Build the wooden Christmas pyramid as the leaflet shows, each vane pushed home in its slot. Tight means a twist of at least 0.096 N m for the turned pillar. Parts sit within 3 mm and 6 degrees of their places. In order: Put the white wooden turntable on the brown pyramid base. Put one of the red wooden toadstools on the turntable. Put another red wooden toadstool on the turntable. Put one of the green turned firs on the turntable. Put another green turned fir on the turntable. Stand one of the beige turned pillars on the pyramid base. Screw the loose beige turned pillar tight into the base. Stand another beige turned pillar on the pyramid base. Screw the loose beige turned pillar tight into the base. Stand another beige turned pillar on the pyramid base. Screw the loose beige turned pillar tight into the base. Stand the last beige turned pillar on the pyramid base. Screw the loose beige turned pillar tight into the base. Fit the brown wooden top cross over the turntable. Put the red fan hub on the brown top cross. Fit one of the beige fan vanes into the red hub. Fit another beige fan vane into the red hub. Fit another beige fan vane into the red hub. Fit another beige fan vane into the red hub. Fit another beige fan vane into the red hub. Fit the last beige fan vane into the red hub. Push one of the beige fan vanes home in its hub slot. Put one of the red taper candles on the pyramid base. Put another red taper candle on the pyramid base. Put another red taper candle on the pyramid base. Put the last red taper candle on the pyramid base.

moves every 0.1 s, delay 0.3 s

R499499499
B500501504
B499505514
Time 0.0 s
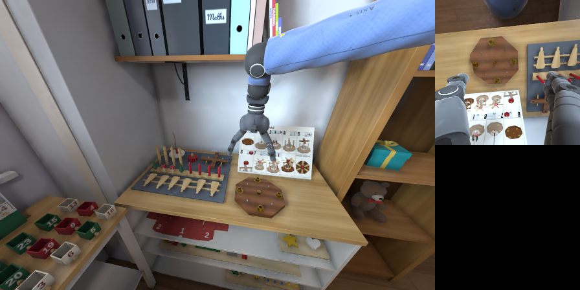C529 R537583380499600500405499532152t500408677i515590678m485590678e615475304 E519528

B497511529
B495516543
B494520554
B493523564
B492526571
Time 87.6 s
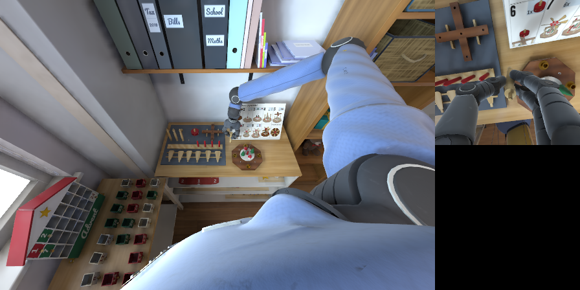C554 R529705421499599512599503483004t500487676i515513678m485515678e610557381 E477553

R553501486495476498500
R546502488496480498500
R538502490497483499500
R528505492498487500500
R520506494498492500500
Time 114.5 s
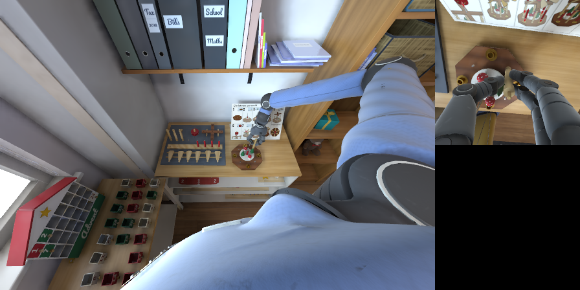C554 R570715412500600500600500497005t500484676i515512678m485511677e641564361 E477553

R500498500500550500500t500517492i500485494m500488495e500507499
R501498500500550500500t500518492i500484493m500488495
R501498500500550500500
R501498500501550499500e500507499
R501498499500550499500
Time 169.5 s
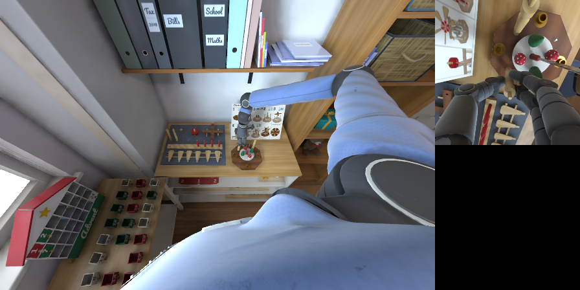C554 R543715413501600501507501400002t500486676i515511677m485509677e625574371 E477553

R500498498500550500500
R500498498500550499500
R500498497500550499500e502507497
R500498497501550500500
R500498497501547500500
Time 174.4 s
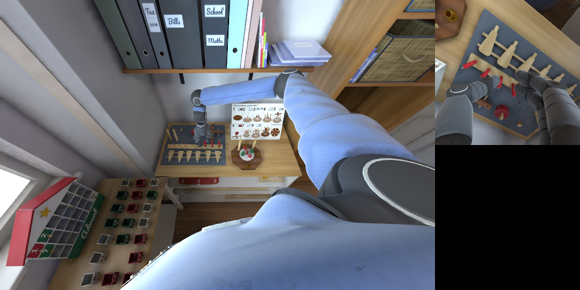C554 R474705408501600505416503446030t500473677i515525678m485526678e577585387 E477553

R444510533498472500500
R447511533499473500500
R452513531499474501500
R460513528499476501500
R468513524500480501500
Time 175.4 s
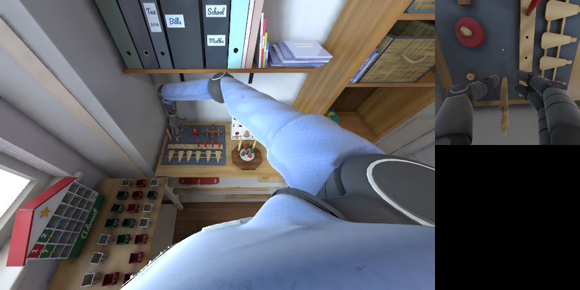C554 R426716438500600498491498400030t500473677i515525678m485526678e508585381 E477553

hold
hold
hold
R492499498
R485500498
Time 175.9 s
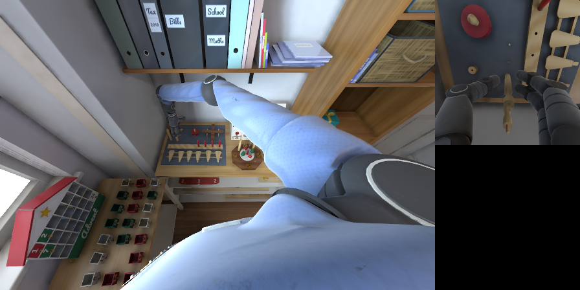C554 R423718440500600498498498400030t500473677i515525678m485526678e500587378 E477553

R484500497
R490499498
R496499498
Rt500504500i500496500m500495500
R501499498t500505500
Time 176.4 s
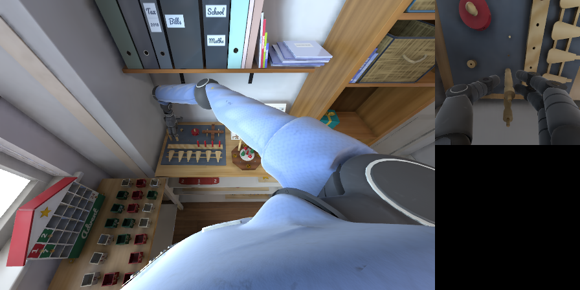C554 R418718440500600498497498400030t500473677i515525678m485526678e493588374 E477553

Rt500505500i500496500m500495500
Rt500505500i500496500m500494500
Rt500505500i500496500m500495500
Rt500505500i500496500m500494500
Rt500505500i500496500m500494500
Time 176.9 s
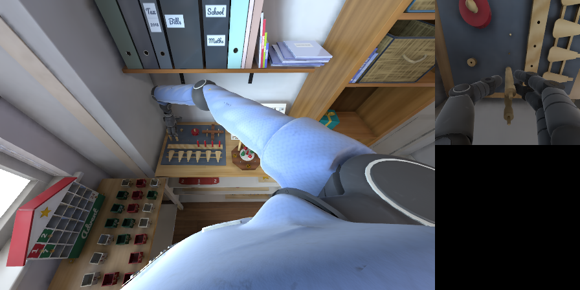C554 R417718440500600499497499400021t500478677i515522678m485521678e491589373 E477553

Rt500505500i500496500m500494500
Rt500505500i500496500m500494500
Rt500500499i500500501m500494500
Rt500502499i500499499m500498499
Rt500506497i500496498m500496497
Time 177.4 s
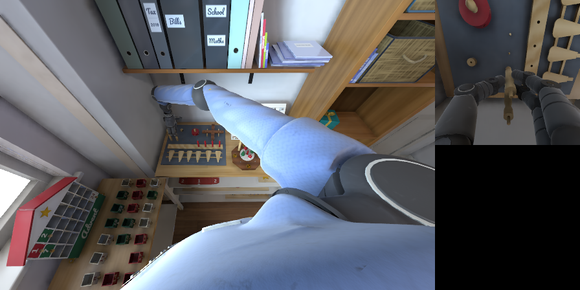C554 R417718440500600499497499400008t500485677i515517678m485513679e491589373 E477553

Rt500509497i500494497m500496497
Rt500508497
hold
Ri500493498
R501497498
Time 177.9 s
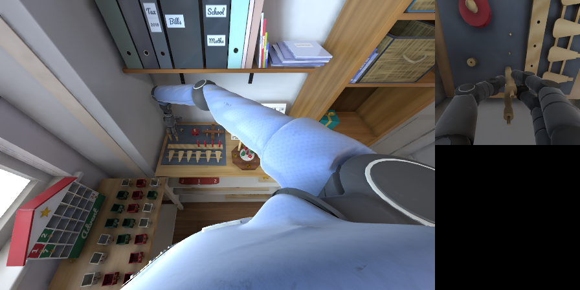C554 R417718440500600499497499400004t500486676i515516678m485510677e491589373 E477553

R501493498
R502488497
R507487494501496500500
R514489490500491500500
R527491484500486500500
R537492477499483500500e551484523
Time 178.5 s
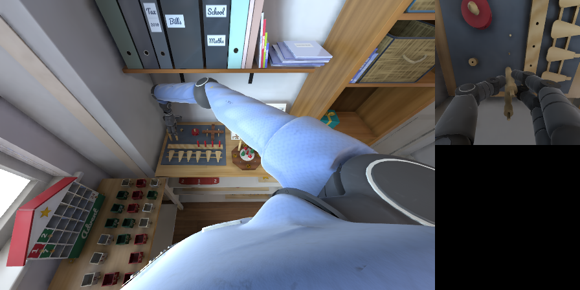C554 R417715440500600499498499400004t500486676i515516678m485510677e493587374 E477553

R547492472499481499500t500508497i500492497m500496499
R553492468499479499500i500491497
R556492467498479500500
R557493467498479500500t500508497
R557493467498479499500
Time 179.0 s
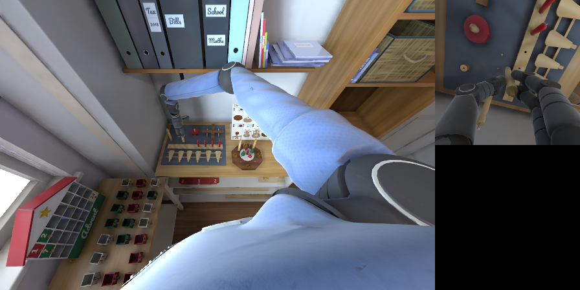C554 R435711430501600500526500404004t500487676i515516678m485509677e518578386 E477553

R557493467498479499500
R557493468498479499500e554483502
R558493468498479500500e553483500
R558492469498478500500
R558493470498478500500
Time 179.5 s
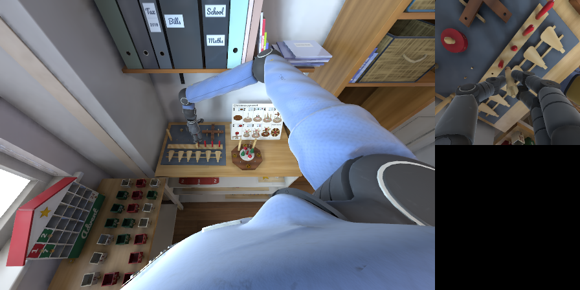C554 R465708413501600499561498420003t500487676i515516678m485509677e551569392 E477553

R557492471498478500500
R559492471498478500500
R559491473498477500500e554487487
R560492473498477500500i500490496e552485485
R560490477499477500500
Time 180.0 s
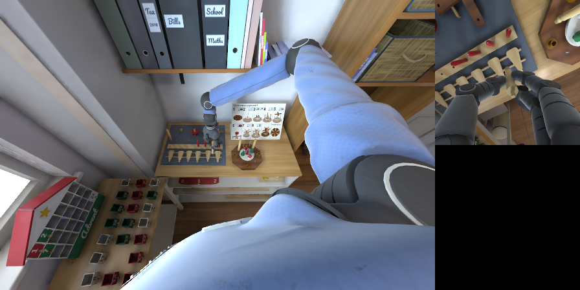C554 R495705398501600498587498450003t500487676i515516678m485509677e580560390 E477553

R561489479499477500500
R561487483498477500500
R562489486498477500500e556490471
R563489490499477499500e554489468
R563490495500477499500e553491465
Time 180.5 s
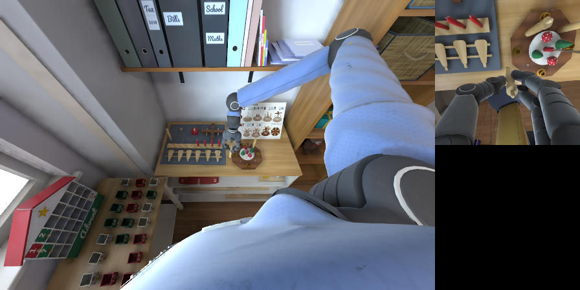C554 R527698385501600497600499491003t500487676i515516678m485509677e610551381 E477553

R559496498500477500500e555507460
R553501502500478500500
R543512503500481500500
R530520505501483501500
R518524503501487501500e520531479
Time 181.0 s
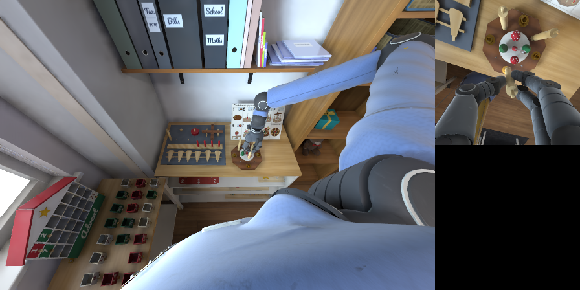C554 R559696383501600497595500532003t500487676i515516678m485509677e640548363 E477553

R508522501501491502500e515529484
R504519498t500507497m500498499
R503514499501498501500
R499505499t500508497i500490496m500497499
R499501499t500505498i500492497m500499500
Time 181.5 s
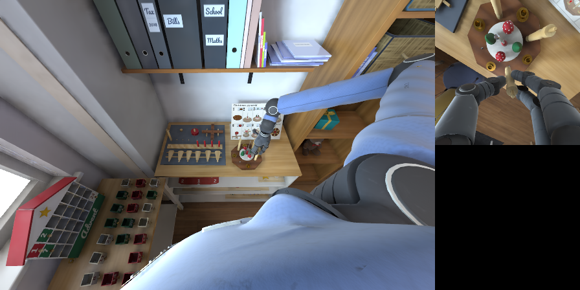C554 R571708385500600498584501554003t500487676i515516678m485509677e651558352 E477553

hold
hold
Rm500499500
hold
hold
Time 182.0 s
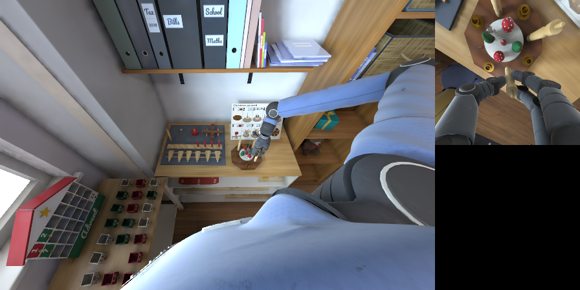C554 R571710385499600499584501555004t500487676i515516678m485509678e652560352 E477553

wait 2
R499499499
R500500500
R500501500
R500501500
R499501499
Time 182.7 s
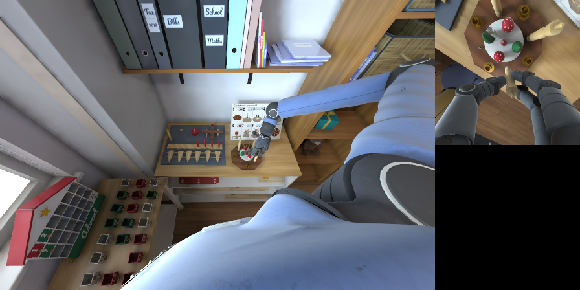C554 R571711385499600499584502554004t500487676i515516678m485509678e652560352 E477553

R499501498
R500501498
R500501498
R500501498
R499501498
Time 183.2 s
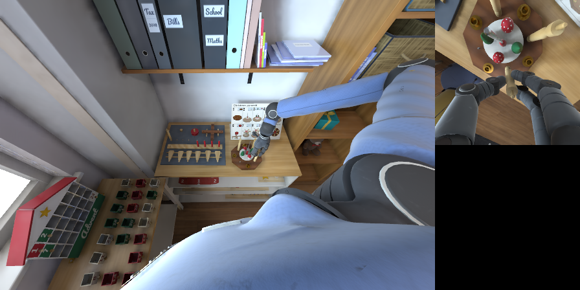C554 R571712385499600499584501554004t500487676i515516678m485509678e651561352 E477553

R498501497
R497501496
R497501496
R498500497
Rt500507497i500491496
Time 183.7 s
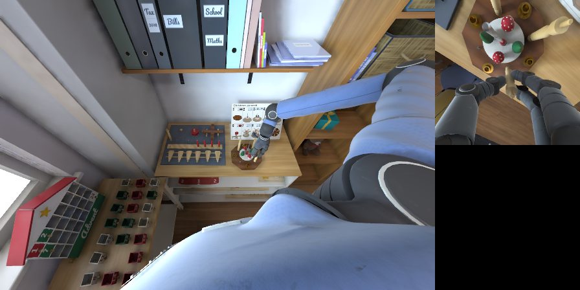C554 R570713385499600499584501554004t500487676i515516678m485509678e651561353 E477553

Ri500490496m500498499
hold
Rt500507497
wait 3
R498498499500520500500t500508497i500489496m500497499
R497498500500540500500
R497498500500548500500
R498498500500549500500e500503499
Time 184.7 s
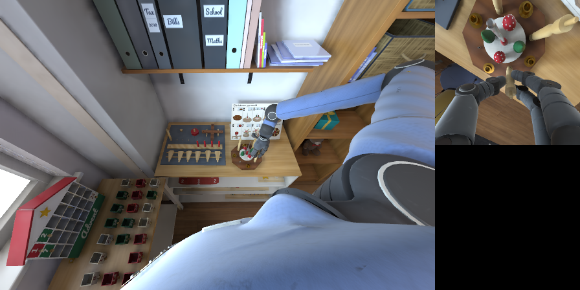C554 R570714384499600499585501552004t500487676i515516677m485509678e650562353 E477553

R498498501500550500500i500490497
R498499501500550500500
R499499501501550500500
R499498501501549500500e501504498
R500499501500549500500
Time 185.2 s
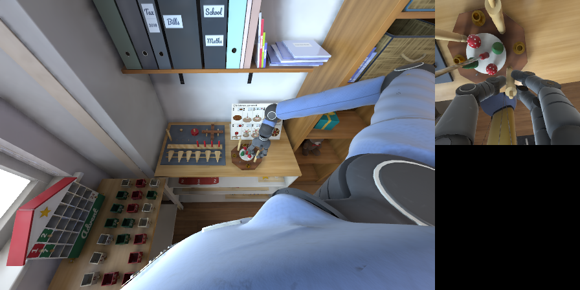C554 R569714385498600499595501468003t500487676i515516678m485510678e651564352 E477553

R500499501500549500500
R500499501500550500500e501504498
R501499501500549500500
R501499500501549500500
R501499500501549500500e501504498
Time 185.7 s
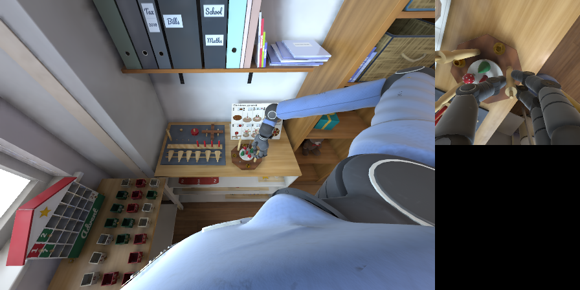C554 R570714387499600501534501406003t500487676i515516678m485509678e652566351 E477553

R501499499500549500500
R501499499500549500500
R501499499500549500500e500502499
R501499498501549499500
R501499498501549499500i500489495m500498499
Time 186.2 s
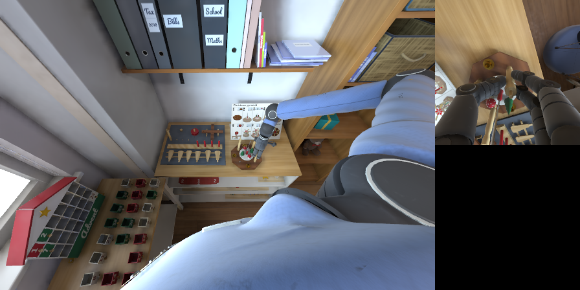C554 R571714387500600501448501414003t500487676i515516678m485509678e653567350 E477553

R501499498501549500500
R501499497500549500500i500490496e502502498
R501499497500549500500
R500499497500549500500
R500499497500550500500
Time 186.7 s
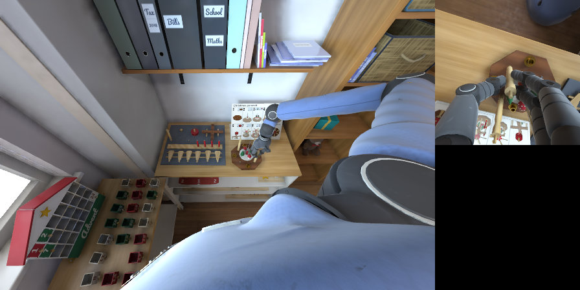C554 R572714386501600501401501487003t500487676i515515677m485509678e654569349 E477553

R499499496500550499500e500502500
R499499496500549499500e499501501
R498499497501548500500e500502499
R498499497501549500500
R498499496500549500500
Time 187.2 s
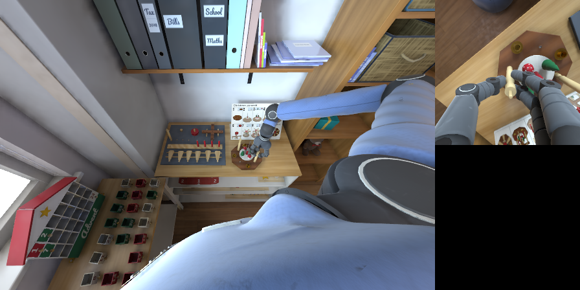C554 R572714385501600499428501570003t500487676i515515677m485509678e654570348 E477553

R497499497500549500500
R497499497500548500500t500507497i500491497m500499500
R498499498500533500500t500503499i500496499e500500500
R498499498500514500500t500499500i500501500m500501500
Rt500498500i500502500m500502500
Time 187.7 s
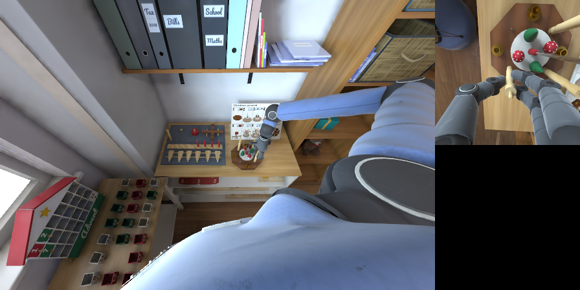C554 R571714384500600499509501600003t500487676i515516677m485509678e654572347 E477553

Rt500497500i500503500m500503500
Rt500496500i500503500m500504500
Ri500503500m500504500
Rm500504500
R499498499500498500500t500498500i500502499m500505500
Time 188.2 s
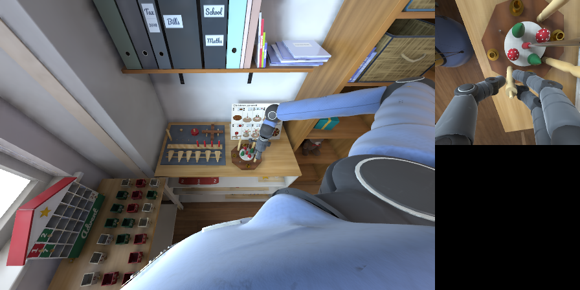C554 R571714384500600499530501596008t500484676i515519678m485511678e654572347 E477553

R499498500501484500500t500496500i500503500m500509500
R500498501501466501500i500501500m500509500
R500498501501455501500i500498500m500505500
R500498500500452501500i500498500m500500501
R500499500500451500500e499497502
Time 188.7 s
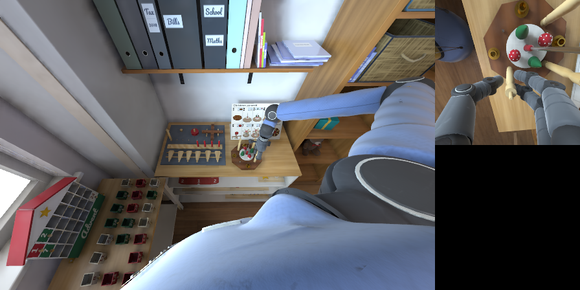C554 R571714384500600499514501599019t500480676i515523677m485519678e654572347 E477553

R501499500500450500500m500498500
R501498500500450500500
R501498500500450500500e499496502
R500498500500450500500i500500501
R499498500500450500500
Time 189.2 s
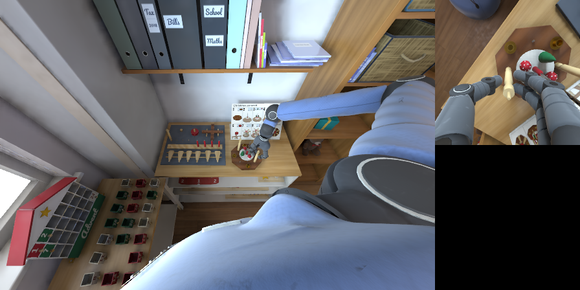C554 R571714385500600499432500573020t500478676i515521677m485521678e654571347 E477553

R499499500500451500500
R499499501500451500500e497497504
R499498500500450500500
R499498500500450500500
R499499499499450500500
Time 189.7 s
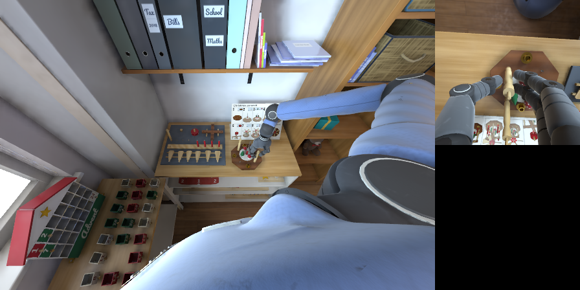C554 R572714386500600499400500491020t500478676i515521678m485520678e654570348 E477553

R499499499500450500500e496497504
R499498499500451500500
R498498500500451500500
R498499499500450500500
R498498499500450500500e498496503
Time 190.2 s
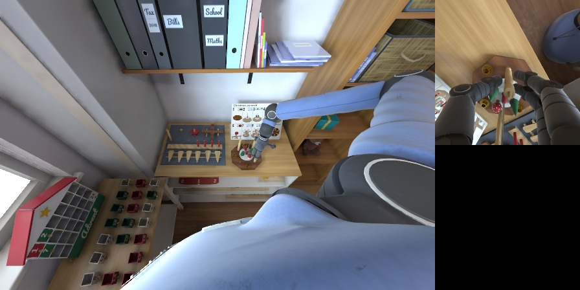C554 R571714386501600500446500416020t500478676i515521678m485520678e652568350 E477553

R498498499500450500500
R498498499500451500500
R499499497500451500500
R499498497500450500500e498496502
R499498498500450500500
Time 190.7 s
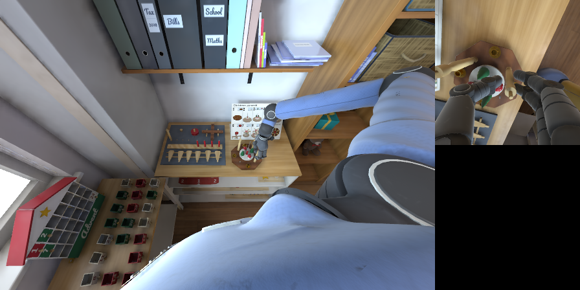C554 R570714387501600500533500406020t500478676i515521678m485520678e651566352 E477553

R498498498500450500500
R499499497500451500500t500505500i500494500m500496500
R499498498500451500500e500496501
R499498498500452500500i500494499m500496500
R499498498499468500500t500505500i500494499m500495500
